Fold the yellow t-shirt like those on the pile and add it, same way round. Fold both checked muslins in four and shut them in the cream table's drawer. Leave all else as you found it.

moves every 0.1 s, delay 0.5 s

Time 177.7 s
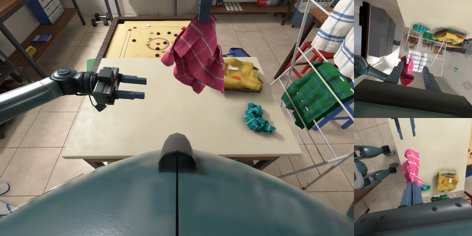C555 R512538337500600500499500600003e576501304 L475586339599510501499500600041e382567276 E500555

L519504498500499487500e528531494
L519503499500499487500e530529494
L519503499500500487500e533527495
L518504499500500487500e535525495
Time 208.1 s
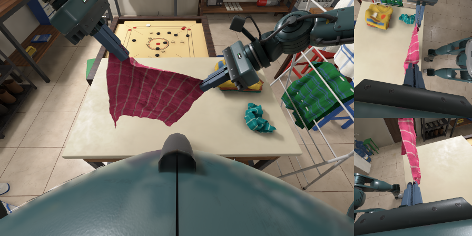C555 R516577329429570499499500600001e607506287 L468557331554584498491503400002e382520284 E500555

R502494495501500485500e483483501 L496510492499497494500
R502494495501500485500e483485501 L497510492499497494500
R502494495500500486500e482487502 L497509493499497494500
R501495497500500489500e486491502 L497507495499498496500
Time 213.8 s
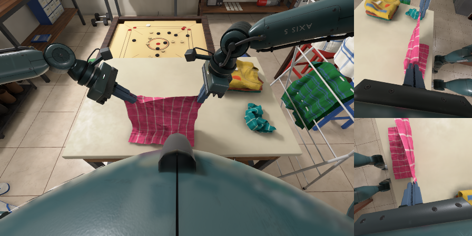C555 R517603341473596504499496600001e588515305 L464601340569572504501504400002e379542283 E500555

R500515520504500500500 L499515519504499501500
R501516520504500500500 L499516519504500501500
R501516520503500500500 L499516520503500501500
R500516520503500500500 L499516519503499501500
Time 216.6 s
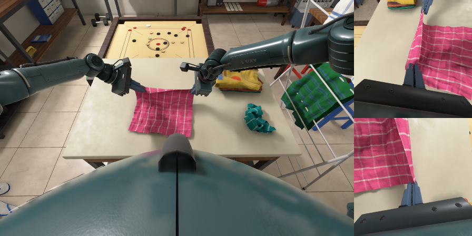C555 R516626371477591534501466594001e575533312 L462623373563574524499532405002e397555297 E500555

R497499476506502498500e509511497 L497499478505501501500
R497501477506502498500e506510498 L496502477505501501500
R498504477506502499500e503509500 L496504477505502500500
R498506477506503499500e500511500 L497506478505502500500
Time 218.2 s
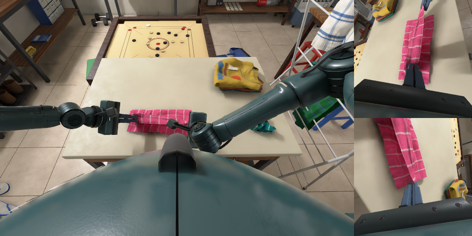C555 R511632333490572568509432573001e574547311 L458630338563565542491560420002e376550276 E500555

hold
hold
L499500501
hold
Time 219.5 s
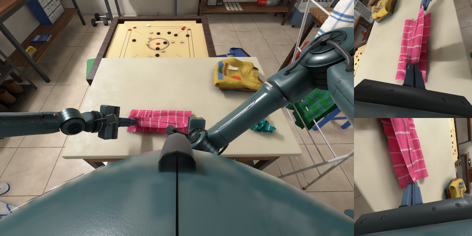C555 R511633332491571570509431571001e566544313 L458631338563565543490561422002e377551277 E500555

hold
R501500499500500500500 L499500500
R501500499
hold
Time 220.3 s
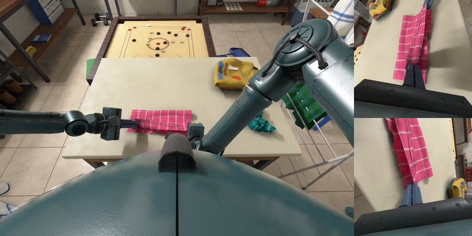C555 R510638331491568573509428569001e556542314 L458636339563565542490561422002e379550281 E500555

R502492505497500500500e513493500 L499491508498500500500e495511488
R502488508495500501500e523493499 L500486511497501500500
R502485511495500501500e525491498 L501482514496501499500
R502484512495499501500e527491497 L501480515496500499500
R502484512494499501500e526490497 L501482515496500500500
R502487514494500501500e524493496 L501485518496500500500e501499504
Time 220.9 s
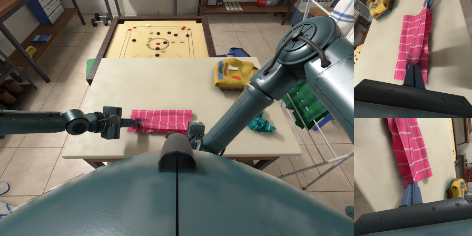C555 R511636332491570571509429570001e558540314 L458634341563566542490560421002e379552279 E500555

R502488517494500501500e523495495 L501487521496500500500e507499510
R503488518494499502500e522497495 L502489521496501500500
R503489517494499502500e520498495 L503490521495501500500
R503491518495499501500e516499496 L503492522495500500500
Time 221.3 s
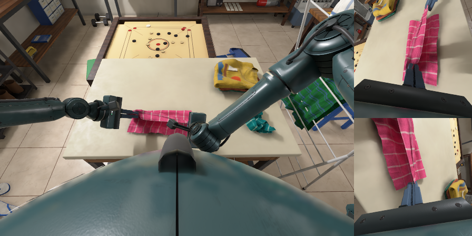C555 R511630337489575565509436576001e569536313 L459627347564567537490555417002e379551280 E500555

R503493519495500501500e509496497 L503494523496500500500
R503496519494500502500 L503499522496500500500
R502498518494499502500e503497499 L502501521496500500500
R501501510e503506499 L501504511
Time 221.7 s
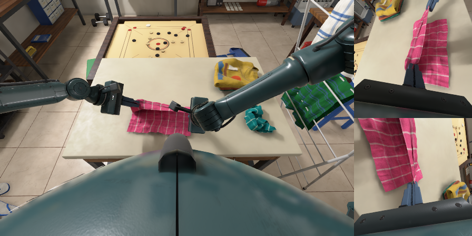C555 R512625344487580558510443581001e578535311 L460622355565570531489549414002e383551285 E500555

R501505500501500500500e504512499 L499508499501499501500
R500509491504501499500e502515499 L497511489504499501500
R498509486506501498500 L496511484505500500500
R498511484507500498500 L496512481505500500500
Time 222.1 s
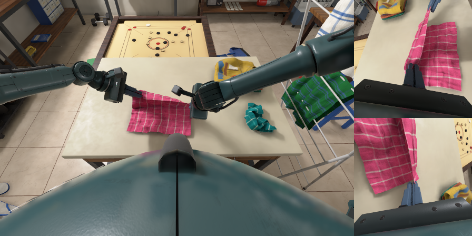C555 R513623352484585551511450586001e581533310 L462620365565571526489543411002e389553292 E500555

R499511484507500498500 L497512480505499500500
R499511484507501498500 L496512480506499500500
R498511484507501498500 L495512480506499501500
R497511482507501498500e489515501 L496510480506499501500
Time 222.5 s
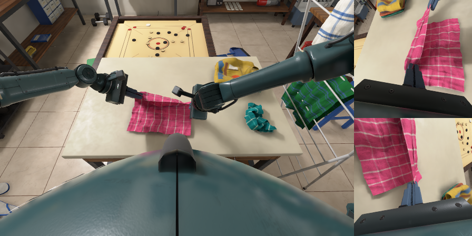C555 R513626350486582555511446583001e581538310 L461624362565570529489547412002e387554289 E500555

R498510482507501498500e476499507 L497509481505499500500
R498508485505501498500e468488510 L497507484504500500500
R500505490504501498500e468484509 L497505489503500500500
Re479488505
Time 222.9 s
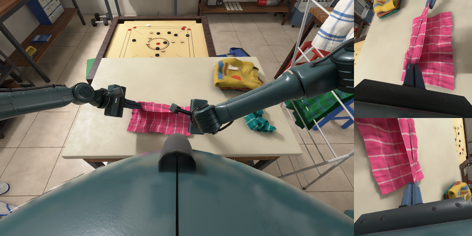C555 R512631342488576564509437577001e580546310 L459630353564568536490554417002e383556283 E500555

hold
hold
L499500500
L499500500
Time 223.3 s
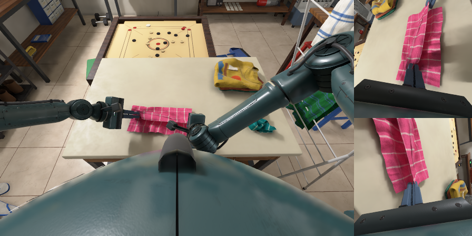C555 R511635336491570570509430571001e568544313 L459633346564566540490559420002e380556279 E500555

hold
hold
R500502497 L499501498501500500500
R500503495e494500501 L498502495
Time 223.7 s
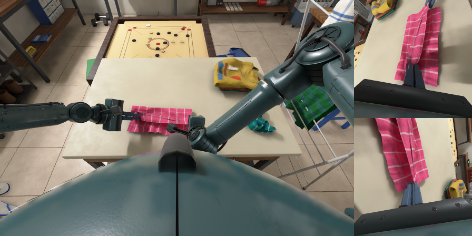C555 R511635336491570571509430571001e566543313 L459633346564566540490559420002e380556279 E500555

R500504492501500500500e488500501 L497502491501499501500
R499504490e485500501 L497503489
R499504489501501499500e483500501 L497503489501500500500
R499504490501501499500e485501501 L497504488501500500500e497495498
R499503492e489501500 L497502491e499490503
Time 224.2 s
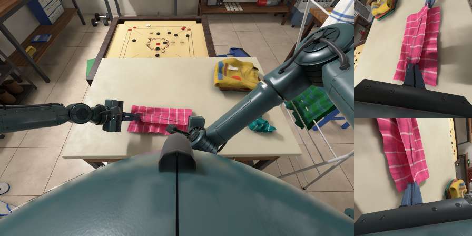C555 R511635335491570571509430571001e564542314 L458634345564565541490560421002e379556279 E500555

R500503495501500500500e494502500 L498502495e501492504
R500502497 Le501495503
L498501500
hold
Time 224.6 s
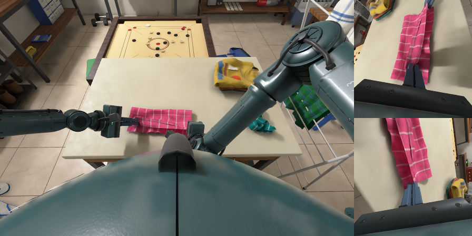C555 R510637330491569572509428569001e558543314 L458635339563565542490561421002e378553278 E500555

hold
R501500500500500499522 L498500501501500500522
hold
hold
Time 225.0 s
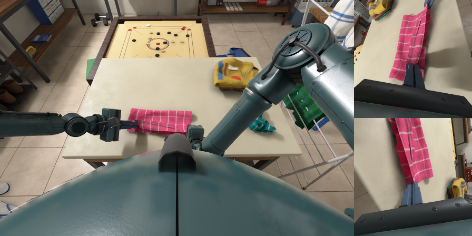C555 R510638329491568573509428569001e556543314 L457636338563565542490561421002e378550280 E500555

hold
hold
hold
hold
hold
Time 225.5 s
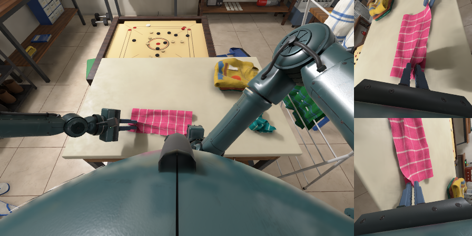C555 R510638329492568573508428569016e556543314 L457636338563564543490562422021e378551279 E500555

hold
R501498496 L497499496e495506490
R503496491 L491497493e489511477
R504493487e498495500 L484495490e485509470
R505492484e498494501 L481494488
R506491484499499499500e501493501 L480493488499499501500
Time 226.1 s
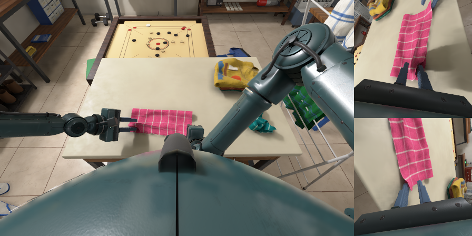C555 R510638329492568573508428569023e556543314 L457636338563564543490562422024e378551279 E500555

R509490486497498498500e504487501 L481491489498499501500
R512487490495496496500e510480501 L482488492496499503500
R514484495494493495500 L482486493495498504500
R515483497493492494500e521469498 L483485496494497505500
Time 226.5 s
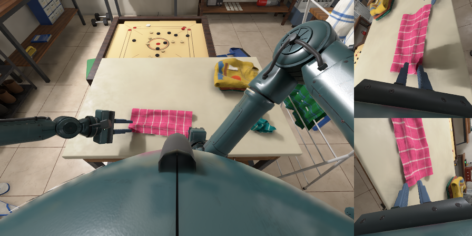C555 R512635323492568573508428569023e556542314 L450634334563565543490562422024e373554268 E500555

R515483499492492494500e523469495 L485486497494496506500
R512483506491491494500e523466492 L488485502494497506500
R510484512490490494500e522463490 L491485507493497506500
R509485514490490494500e520466488 L492485509493497507500
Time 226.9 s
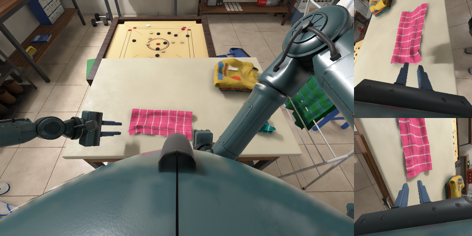C555 R517630319491573567500432574023e560534314 L442629330559569541489557419024e369548261 E500555

R509485514490490494500e518469487 L492485509494497507500
R509485514490490494500e516472487 L492484508493497506500
R509485514490490494500e513476487 L493485507493498506500
R507488511492492495500e509483490 L494489506495499505500
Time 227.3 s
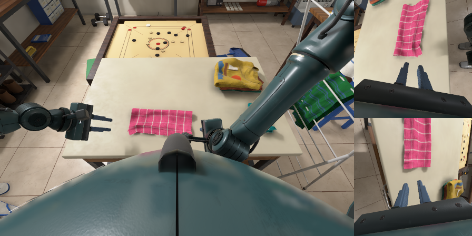C555 R522622321489583555483444581023e570518311 L436622331551578536489548413024e367543259 E500555

R504492507495495497500e505490494 L496492505497499503500
R502496503498497499500 L498495502499499502500
R501499501
hold
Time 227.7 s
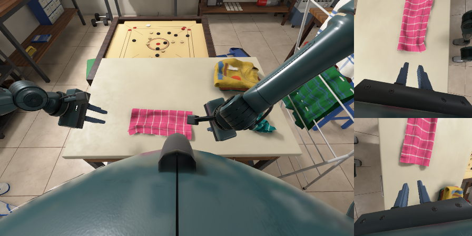C555 R526615327490591540466459584023e577506306 L433615334541586530488537408024e368541262 E500555

hold
R505499500499499499516e506500498 L507500501499504502520
R511497501498498499500e515500494 L514499502498508504500
R517495503498496498500e522500491 L522498503497511506500
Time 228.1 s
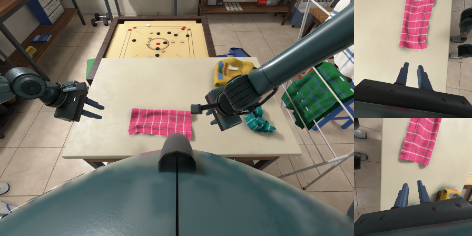C555 R527613329490593536461463584023e579503304 L432613335538588528488534407024e368540263 E500555

R521493503498495498500e526501488 L526497503497514508500
R522492503497495498500e528501486 L527497503497515509500
R522493503497495498500e526502486 L527497503497515509500
R522493503497495497500e524503486 L527497503497515509500
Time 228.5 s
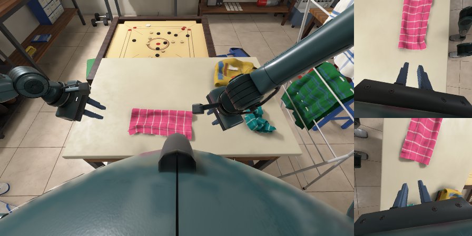C555 R530612329490593534459465584036e582503303 L435613335537590524482533407024e370540267 E500555

R523493503497495497500e523503485 L527497503497516509500
R522493503498495498500e521503485 L527497504497516508500
R522493503498495498500e520504485 L527497503497515508500
R521495503497495497500e519507486 L527499502498515508500
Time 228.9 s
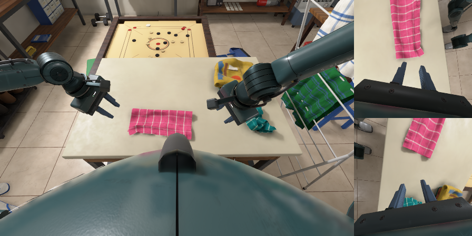C555 R539609331491595530452469582039e594504297 L447612337529595512458524413043e378539281 E500555

R520496504497494497500e518510487 L528502502499516506500
R520497505498494497500e518512488 L530505502500517505500
R519497505498494497500e515512490 L530506501501517504500
R519498504498493497500e514513490 L530507501501518504500
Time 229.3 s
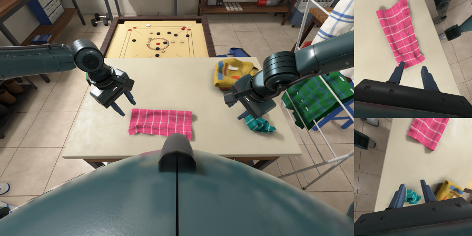C555 R549606332492596525444475579039e604505290 L459611338517598502435513425044e390538295 E500555

R519498505498493497500e513514490 L530507501501518504500
R520498505498494497500e511513491 L531507502501517504500
R520498505498494497500e510513492 L530507502501517504500
R519498505497493497500e510513492 L530506502501517504500
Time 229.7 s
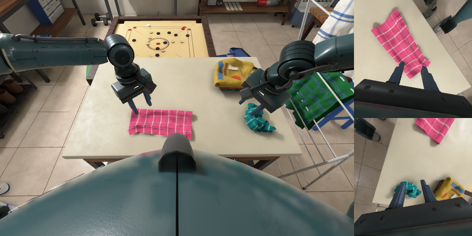C555 R558604334494598521437480575039e612510285 L472612339509600499418506444044e404538305 E500555

R519498504497493497500e508513493 L530507501501517504500
R520500505498493497500e508511492 L530512501501517503500
R521502506498492497500e507513494 L529517501500515503500
R522504506498490497500e506514495 L529524501500514502500
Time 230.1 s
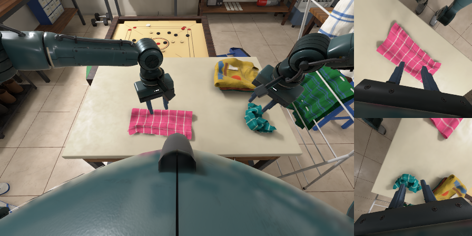C555 R567603336497598517428486568039e617516280 L485615340502600498405501468044e419540311 E500555

R522505506498489498500e505512495 L527528500500512502500
R517504505499491499500 L521524500500509502500
R512502503499494499500 L514516500500507501500
R506501501 L507508500
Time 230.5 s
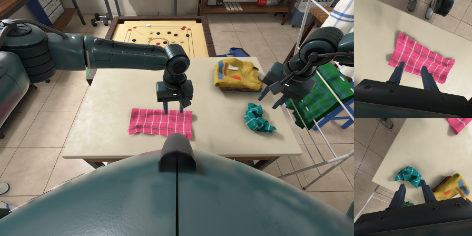C555 R576603338499599513420491560039e621522277 L499621340495600499400495493044e435543314 E500555

hold
hold
hold
L501504500
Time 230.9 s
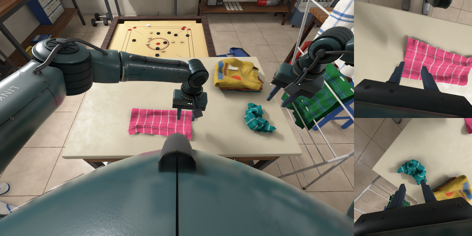C555 R584605340500599511413495549039e622525275 L508631340492600499401492508044e448550313 E500555

L502508501
L502512500
L502514501500500499500
L502516501
L502516500
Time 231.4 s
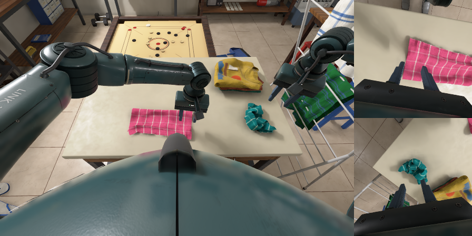C555 R584605340500599511413495549039e623525275 L509631340493600500401493509044e449551312 E500555

L502512500
L501508500
hold
L500503500
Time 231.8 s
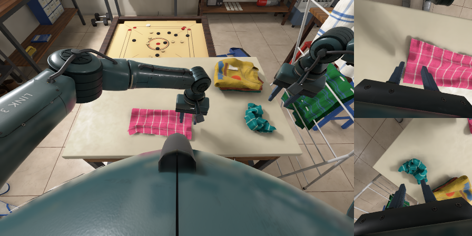C555 R584605340500599511413495549039e622525275 L510637341493600500401494509044e451555311 E500555

hold
hold
L500503500500500500495
hold
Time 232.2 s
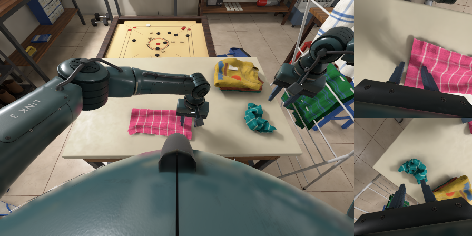C555 R584605340500599511413495549039e623525275 L510641341494600500401494509043e452557310 E500555

L499503500500500501495
hold
L497502500500500501495
hold
L497502500500500501495
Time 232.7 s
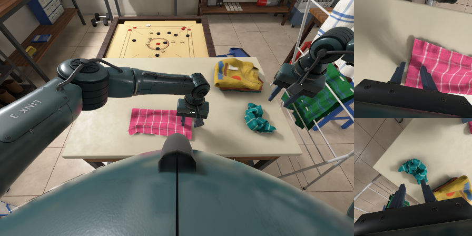C555 R584605340500599511413495549039e622525275 L511641341495600500401495509038e452557310 E500555

hold
L497502500500499501495
hold
L497502500499500501495
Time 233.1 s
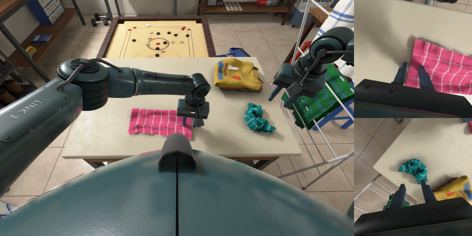C555 R584605340500599511413495549039e622525275 L511641341495600500401495509031e452557310 E500555

hold
L498502500500500501495
hold
L499502500500500501495
